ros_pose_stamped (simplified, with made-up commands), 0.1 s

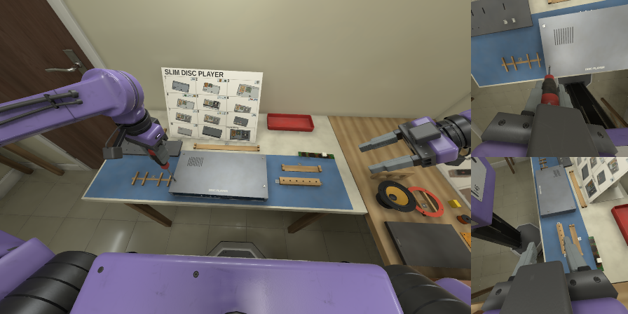R 361 -333 259, 3 71 -71, 100 -3 0, 55. L 381 241 205, 0 0 -100, -33 -94 0, 30. Base. Head 2 55. Camera 121 2 589, 57 2 -82, 4 -100 0
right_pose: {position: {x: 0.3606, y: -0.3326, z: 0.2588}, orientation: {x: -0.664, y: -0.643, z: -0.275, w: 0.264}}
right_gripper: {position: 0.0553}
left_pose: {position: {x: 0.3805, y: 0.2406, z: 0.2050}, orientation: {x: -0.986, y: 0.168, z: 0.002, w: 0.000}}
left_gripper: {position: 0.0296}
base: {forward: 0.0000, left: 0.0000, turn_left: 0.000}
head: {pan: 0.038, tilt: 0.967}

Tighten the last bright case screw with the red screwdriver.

right_pose: {position: {x: 0.3615, y: -0.3325, z: 0.2585}, orientation: {x: -0.664, y: -0.643, z: -0.275, w: 0.265}}
left_pose: {position: {x: 0.3805, y: 0.2396, z: 0.2019}, orientation: {x: -0.864, y: 0.503, z: -0.003, w: 0.002}}
left_gripper: {position: 0.0208}
base: {forward: 0.0001, left: -0.0001, turn_left: 0.000}
